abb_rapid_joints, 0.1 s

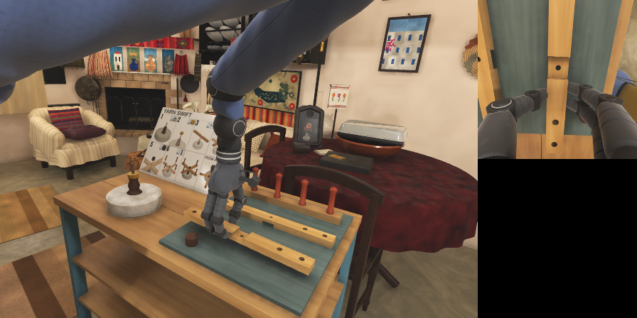R joints 116 34 -126 123 -62 7 -17, 634 -166 56, 1 0 -100, -98 -18 -1, 30, tips 0 -28 175, 15 24 178, -15 25 177. Torso joints 634. Base. Camera 188 -628 446, 69 66 -31, 70 -71 5
MoveAbsJ [116.0,34.4,-125.5,122.9,-61.9,6.8,-16.5], vmax, fine, tool0;
g_MoveTo 29.6;
Set_thumb [0.0,-27.5,175.5];
Set_index [15.2,24.4,177.9];
Set_middle [-15.2,24.7,177.5];
Set_torso [634.0];
Set_base [0.0,0.0,0.0];

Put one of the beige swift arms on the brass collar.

MoveAbsJ [116.4,31.0,-122.6,122.9,-63.3,9.0,-8.6], vmax, fine, tool0;
g_MoveTo 14.6;
Set_thumb [0.0,-1.2,164.3];
Set_index [15.2,3.4,169.9];
Set_middle [-15.2,4.1,170.0];
